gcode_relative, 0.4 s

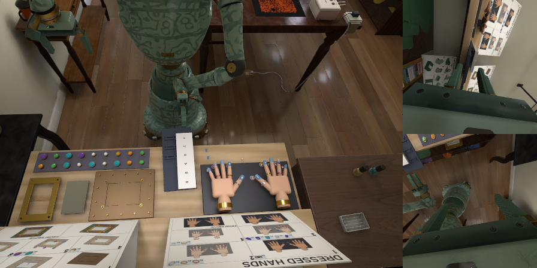R 369 -295 1134, -6 1 -100, 1 -100 -1, 110. L 450 68 793, 100 4 -3, 3 0 100, 35. Base. Camera 984 74 1682, -47 7 -88, 5 100 5

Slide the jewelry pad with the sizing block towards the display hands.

T2 G91 G1 X2.6 Y-21.8 Z-0.4 A-0.6 B5.5 C0.0 S0.0
